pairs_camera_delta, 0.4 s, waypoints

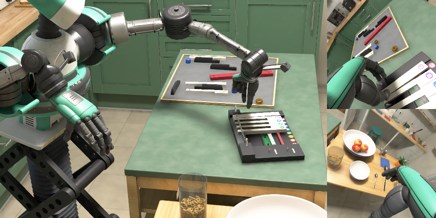R -179 76 1275, 5 89 46, 89 17 -42, 96, tips 15 -12 123, 21 106 124, 4 106 125, -13 107 122, -28 104 102. L 283 -25 1827, -3 88 48, 2 48 -88, 27, tips 15 -25 124, 24 -67 126, 7 -68 126, -10 -41 60, -22 -40 55. Base. Camera 915, -4 -89 -46

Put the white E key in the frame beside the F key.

R: position x=+0 y=+0 z=+0 | L: position x=+1 y=-2 z=-1 rotation rx=+0.1 ry=-0.1 rz=+0.1 grip=-1 thumb thumb_x=+0 thumb_y=+0 thumb_z=+0 index index_x=+0 index_y=-1 index_z=+0 middle middle_x=+0 middle_y=+0 middle_z=+0 ring ring_x=+0 ring_y=+1 ring_z=+6 little little_x=+1 little_y=+1 little_z=+4 | base forward=+0 left=+0 turn_left=+0.0
